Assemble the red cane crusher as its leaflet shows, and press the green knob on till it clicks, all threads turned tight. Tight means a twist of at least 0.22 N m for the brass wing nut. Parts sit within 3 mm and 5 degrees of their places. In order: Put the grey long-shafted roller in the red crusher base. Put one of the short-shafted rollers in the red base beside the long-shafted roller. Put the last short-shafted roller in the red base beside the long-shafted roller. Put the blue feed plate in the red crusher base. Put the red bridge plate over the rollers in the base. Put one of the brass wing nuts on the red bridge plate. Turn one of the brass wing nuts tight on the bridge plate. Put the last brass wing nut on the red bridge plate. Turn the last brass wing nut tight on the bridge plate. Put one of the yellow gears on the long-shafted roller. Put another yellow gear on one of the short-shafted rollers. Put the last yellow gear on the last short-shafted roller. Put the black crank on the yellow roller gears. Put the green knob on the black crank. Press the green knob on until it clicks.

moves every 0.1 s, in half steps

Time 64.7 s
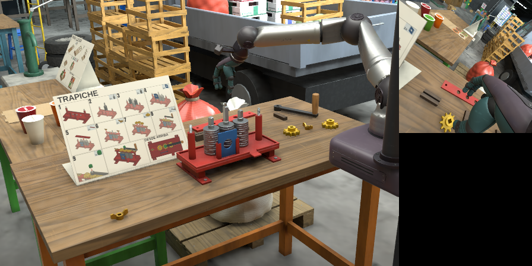C522 R519628675494600500449497586060t515509624i523585625m506584625r490541566l479539560e627570634

R505562629501496496500e469572519
R505566626501496496500e459576518
R505572623501498496500
R504580619501498496500
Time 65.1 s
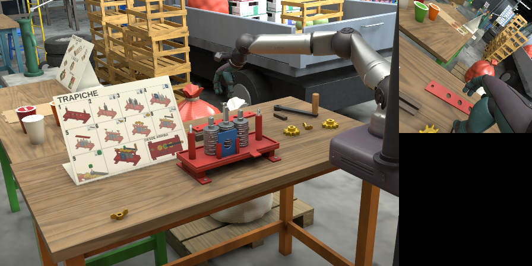C522 R520639695497600500447499585060t515509624i523585625m506584625r490541566l479539560e621582637

R504588610501498496500
R503596600500498497500
R503596578500498497500
R502588554500498497500
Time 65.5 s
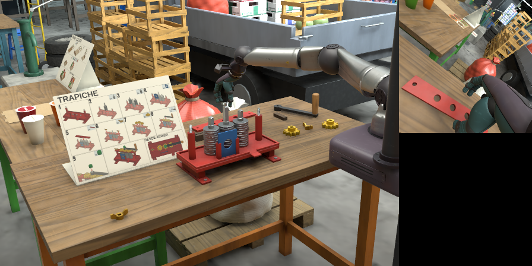C522 R520652710499600499446500584060t515509624i523585625m506584625r490541566l479539560e610595637

R502566528
hold
R501514501
hold
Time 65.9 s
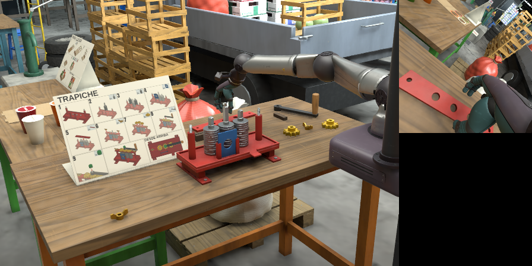C522 R521661714500600499445500584060t515509624i523585625m506584625r490541566l479539560e606600635

hold
R501498499
hold
R501502499
R501520499
R500540500
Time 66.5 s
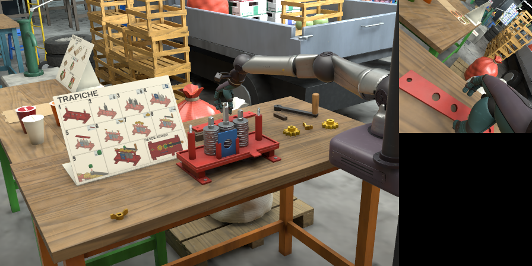C522 R520662714500600500445500584060t515509624i523585625m506584625r490541566l479539560e606601635

R500548500
R501546499
R501538499
R503534497
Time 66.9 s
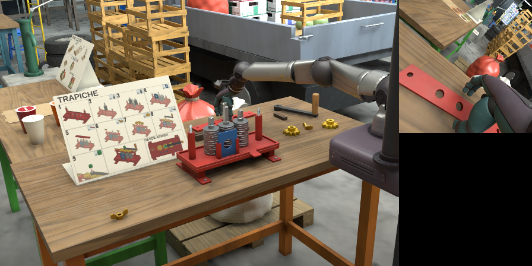C522 R520670714500600500445500584060t515509624i523585625m506584625r490541566l479539560e604605635

R501532499
R501530499
R501520499
hold
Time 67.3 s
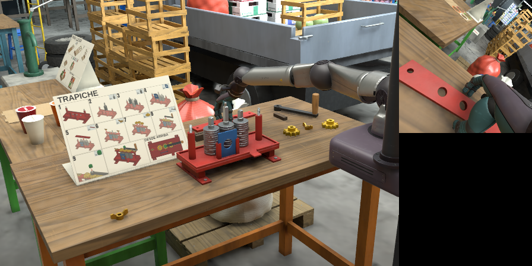C522 R520673714500600500445500584060t515509624i523585625m506583625r490541566l479539560e603607634

Rt500507500i500495500m500496500
hold
Ri500495500
Ri500495500m500496500
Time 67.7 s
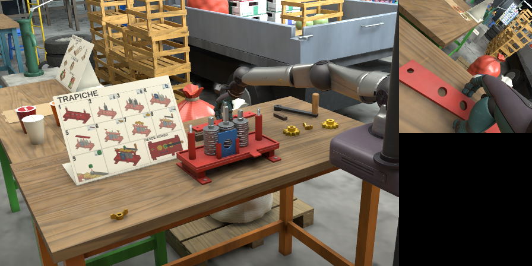C522 R520673714500600500445500584056t515510624i523581625m506581625r490541566l479539560e602608634

Ri500495500m500496500
Ri500495500m500496500
Rt500501500m500496500
Ri500495500m500496500
Rm500501500
Rt500509500i500497500m500498500
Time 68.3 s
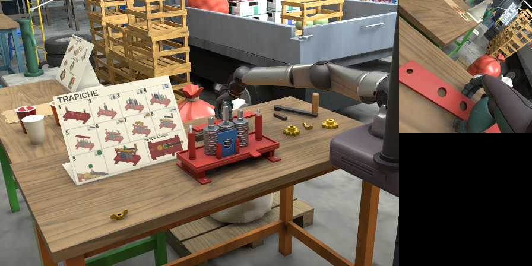C522 R520673715499600500445500584052t515511624i524578625m506577625r490541566l479539560e602608634

Rt502525497i499489499m500490498r500500498l500501498
Rt503540490i498482496m500483495r500500497l501500497
Rt504539488i498481496m499482494r500500497l501500497
Rt504540487i498479495m499479493r500500497l501501498
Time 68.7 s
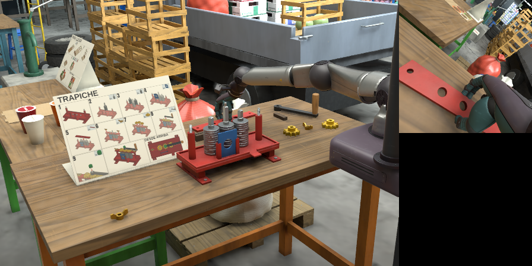C522 R520673714500600500445500584042t515518624i523575625m506575625r490541563l479539557e602608634

Rr500500497l501500498
Ri499479495r500500497l500500498
Rt504540486r500500497l500500498
hold
Rr500501497l500501498
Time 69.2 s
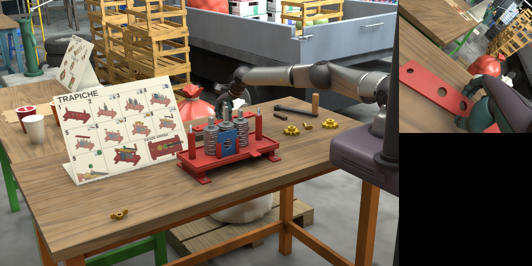C522 R520673714500600499445500584041t515518624i524574625m506575625r490541559l479540554e602608634

R503506497
R503498497
R503486497r499501499l500501499
R503476497
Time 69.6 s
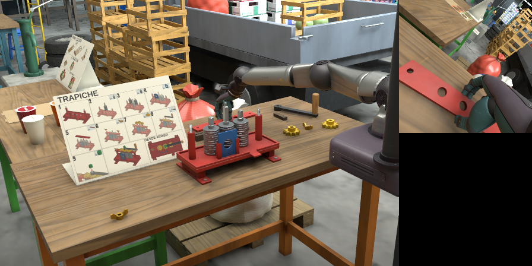C522 R520673714500600499445501584041t515518624i524575625m506575625r490542557l478541552e603607634

R503464494
R503448489
R502432476
R501418458
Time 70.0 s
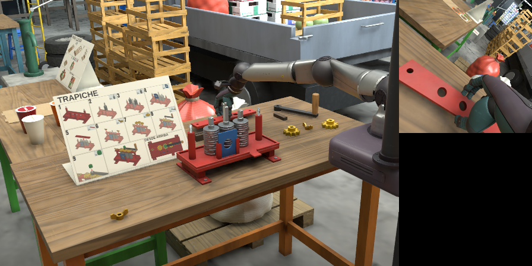C522 R520668713500600500445500584041t515518624i524574625m506575625r490542557l478542551e606603635

R501410438
R501406415500502500500
R502406398e556428507
R502410387e551426501
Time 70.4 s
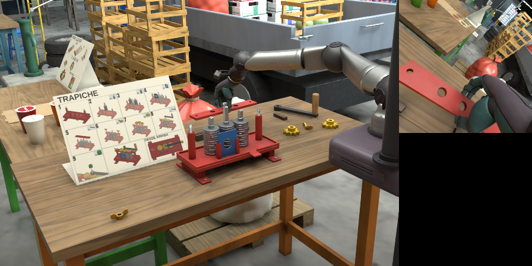C522 R520656704500600500446500584041t515518624i524574625m506575625r490542557l478542551e615592637

R501412383500502500500e541430496
R501414380
R501416377
R499418376
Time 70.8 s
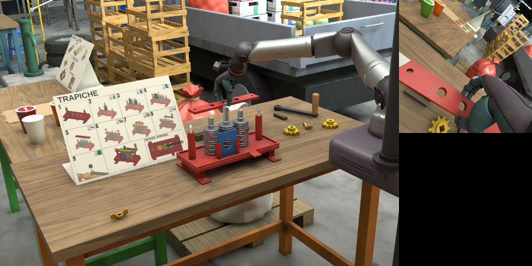C522 R519642682500600500447500585041t515518624i524574625m506574625r490542557l478542551e622580636

R499420376499502499500
R498422374
R499426373
R499428370499502501500e499446479
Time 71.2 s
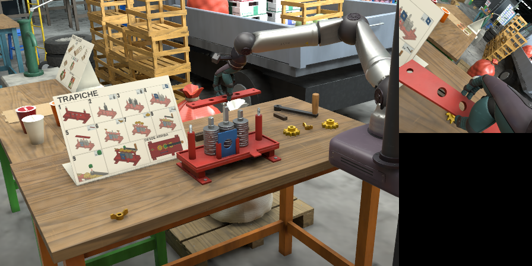C522 R519632665500600500447500585041t515518624i524574625m506574625r490542557l478542551e624568633

R499430370
R499434370500502500500
R501438371
R501444371499502499500
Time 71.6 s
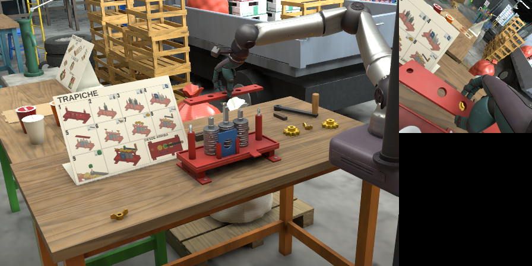C522 R519621644500600500448499586041t515518624i524574625m506574625r490542557l478542551e623559629

R501454380
R500468394e475474480
R501486415e476486487
R501502438
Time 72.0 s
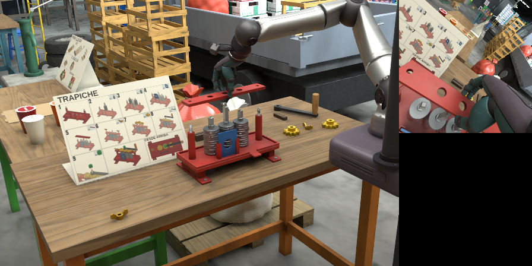C522 R518615623500600500449500586041t515518624i524574625m506574625r490542557l478542551e620554625

R502510462
hold
R503500492
hold
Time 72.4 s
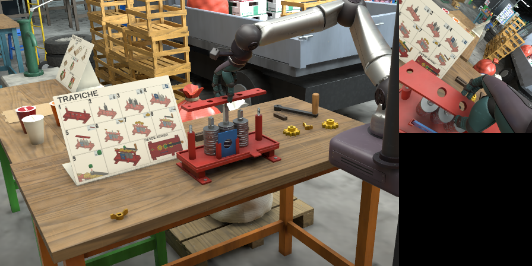C522 R518618619500600500449500586041t515518624i524574625m506574625r490542557l478542551e618554625

hold
hold
hold
R506496500501502501500
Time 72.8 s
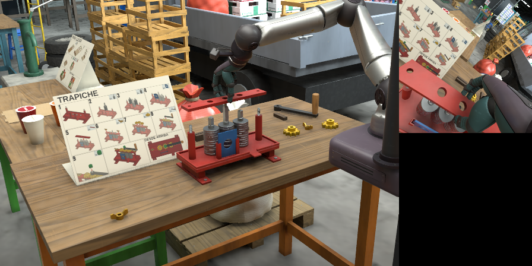C522 R518618618500600500449500586041t515518624i524574625m506574625r490542557l478542551e618554625

R506500500500504503500
R506504500
R504506499
R504508499
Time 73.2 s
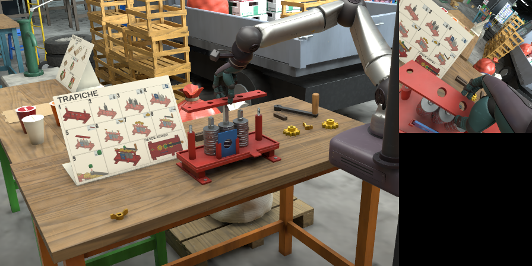C522 R518619619499600500451500587041t515518624i524574625m506574625r490542557l478542551e618554625

R504508499
R504508499
R503506500
R503506500
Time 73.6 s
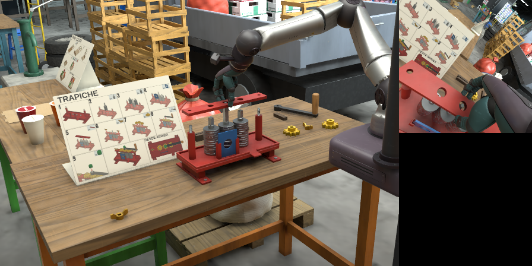C522 R518622619499600500451500587041t515518624i524574625m506574625r490542557l478542551e618555625

R503508500
R504508499
R503508497
R503506497
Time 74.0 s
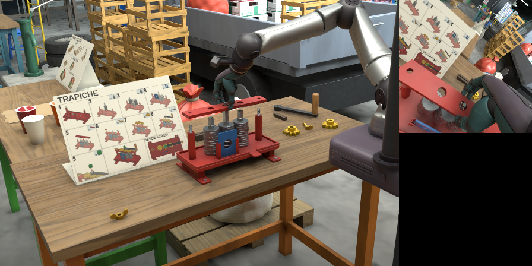C522 R518624619499600500451500587041t515518624i524574625m506574625r490542557l478542551e617556626

R503506497
R503508500
R503506500
R503504500
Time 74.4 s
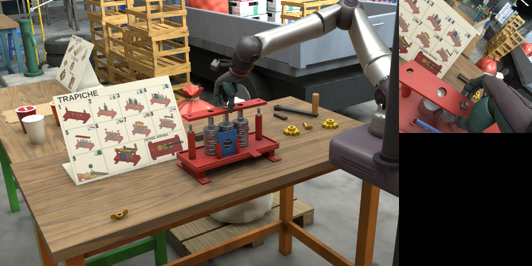C522 R518626619499600500451500587041t515518624i524574625m506574625r490542557l478542551e617557626

hold
R504494499
hold
hold
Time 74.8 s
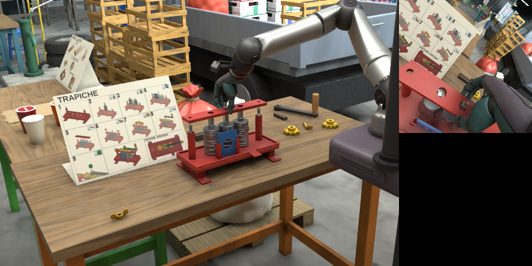C522 R518627618499600500451500587041t515518624i524574625m506574625r490542557l478542551e616557626

hold
hold
R503496500
R503502500501500499500
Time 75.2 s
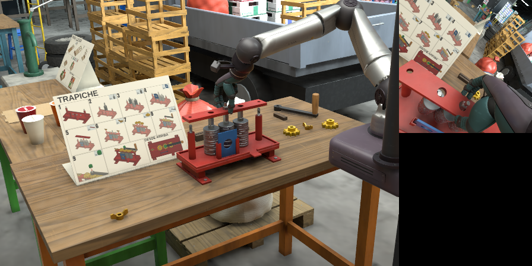C522 R518627619499600500451500587041t515518624i524574625m506574625r490542557l478542551e617557626

R503506500
R503506500
R503506500
R503506500
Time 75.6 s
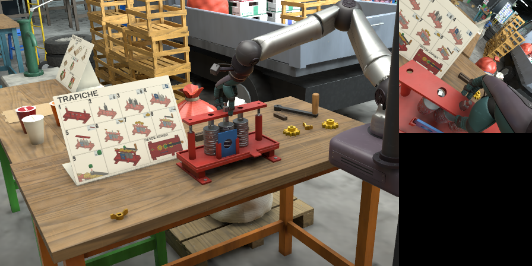C522 R518629619500600500451500587041t515518624i524574625m506574625r490542557l478542551e616557626

R503506500
R501506499
R503506497
R503506497
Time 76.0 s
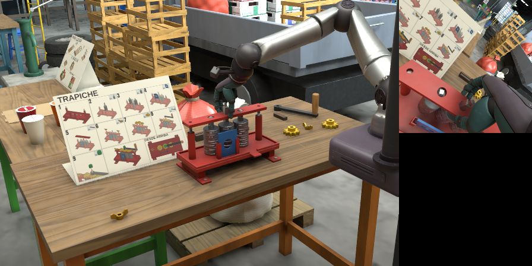C522 R518631619500600500451500587041t515518624i524574625m506574625r490542557l478542551e615558627

R504506499
R503506500
R503506500
R501506499
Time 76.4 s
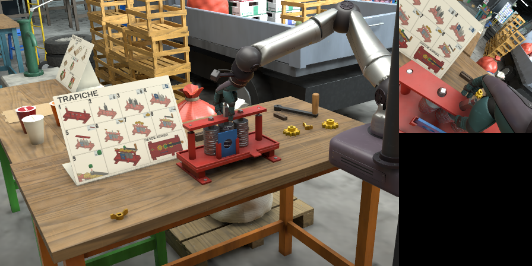C522 R518634619500600500451500587041t515518624i524574625m506574625r490542557l478542551e615559627

R503506497e497514506
R504506499e498514507
R504506499e498514507
R503506500e497508503
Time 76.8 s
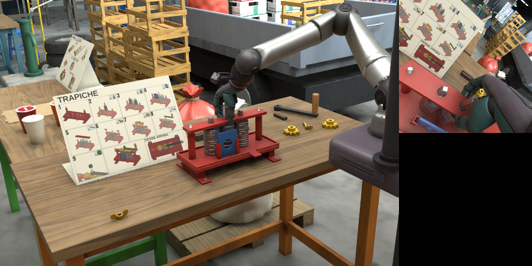C522 R518636619500600500451500587041t515518624i524574625m506574625r490542557l478542551e614561628

R503508500e496506501
R503506500e496504501
R503502500e499502501
Re499502501
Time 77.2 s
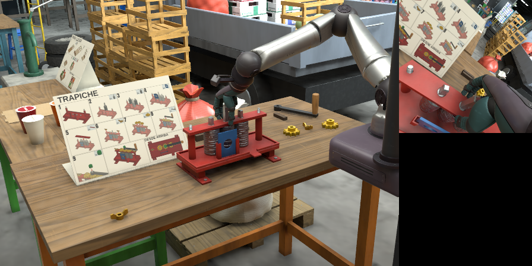C522 R518638619500600500451500587041t515518624i524574625m506574625r490542557l478542551e614562628

hold
hold
R503492500
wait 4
R503492500500500500500
hold
hold
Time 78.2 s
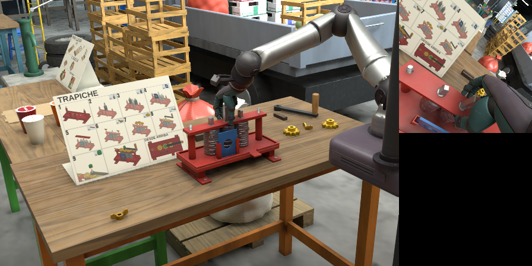C522 R518638619500600500451500587041t515518624i524574625m506574625r490542557l478542551e614562628

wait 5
R504500499t501524495i498488498m500488497
R504502499t500502500i500499500m500499500
R504504499501500501500t500498500i500502500m500502500
Rt500497500i500504500m500504500
Rt500491500i500509500m500509500r500500502l500499501
